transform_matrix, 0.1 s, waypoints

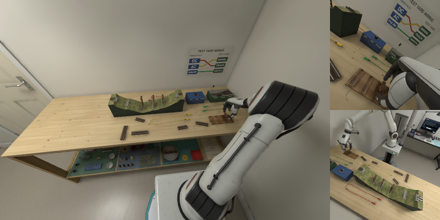R 556 -407 72, 0 0 -100, 100 1 0, 31, tips 21 30 176, 21 103 178, 9 62 105, -14 57 93, -30 55 84. Base. Camera 21 146 726, 69 -7 -72, -10 -99 0
matrix: -0.012 1.000 0.003 0.556 1.000 0.012 0.001 -0.407 0.001 0.003 -1.000 0.072; gripper: 0.031; thumb: 0.021 0.030 0.176; index: 0.021 0.103 0.178; middle: 0.009 0.062 0.105; ring: -0.014 0.057 0.093; little: -0.030 0.055 0.084
base: 0.000 0.000 0.000

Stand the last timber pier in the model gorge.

matrix: -0.004 1.000 0.002 0.557 1.000 0.004 -0.001 -0.407 -0.001 0.002 -1.000 0.067; gripper: 0.029; thumb: 0.021 0.030 0.177; index: 0.021 0.102 0.178
base: -0.001 -0.001 0.000
